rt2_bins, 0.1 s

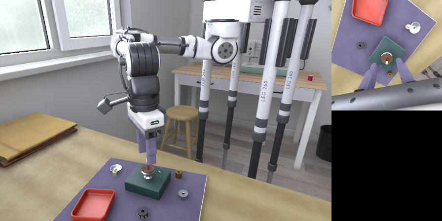R 720 148 107, -1 0 -100, -25 -97 0, 45. Camera 973 508 399, -61 -70 -38, -75 66 0

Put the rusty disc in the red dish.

0 128 128 119 128 128 128 151
